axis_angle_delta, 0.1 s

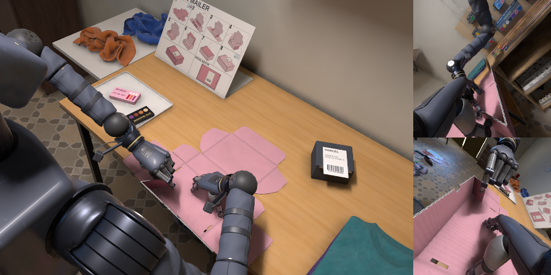R 467 -122 795, 2 3 -100, 22 98 3, 96, tips 15 -13 122, 21 106 124, 4 106 125, -13 107 122, -28 104 102. L 409 -5 857, 13 -40 -91, 15 91 -39, 41, tips 14 -9 117, 15 -85 119, 6 -44 75, -10 -40 66, -21 -39 59. Base. Camera -72 -449 1752, 58 37 -73, 57 -82 4

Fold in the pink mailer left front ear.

right position: -0.2 -0.2 -1.0; rotation: -0.31 0.90 -0.29 0.8; gripper: 8.8; thumb: 0.1 0.5 0.1; index: 0.0 -0.1 0.0; middle: 0.0 -1.2 0.2; ring: 0.0 0.0 0.0
left position: -2.0 -1.6 -0.7; rotation: 0.08 0.44 -0.89 0.5; thumb: 0.0 -0.1 0.0; index: 0.0 0.0 0.0; middle: 0.0 0.0 0.0; ring: 0.0 0.0 0.1; little: 0.0 0.0 -0.1
base: 0.0 0.0 0.0
